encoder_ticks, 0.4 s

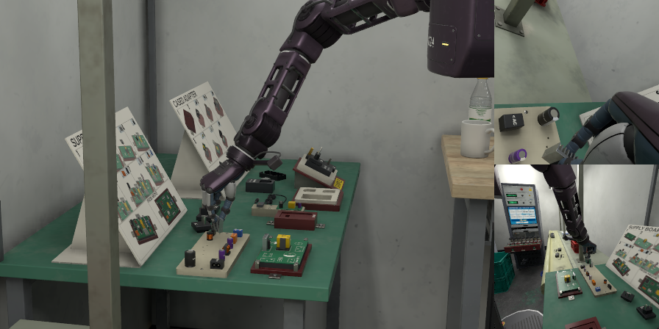R joints 64 61 -120 88 -5 -18 89, 450 -324 101, 4 -12 -99, 95 33 0, 0, tips 13 29 104, 14 46 105, 6 37 54, -8 34 49, -18 33 44. Torso joints 869. Base. Camera 642 1290 579, -15 -96 -22, -99 15 1
2774,2740,683,3045,1996,1843,3059,0,13,29,104,14,46,105,6,37,54,-8,34,49,-18,33,44,869,0,0,2048

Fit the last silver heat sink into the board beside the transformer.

2685,2822,797,3020,1759,2178,2844,0,15,41,100,16,35,101,6,38,52,-8,35,48,-18,35,43,869,0,0,2048
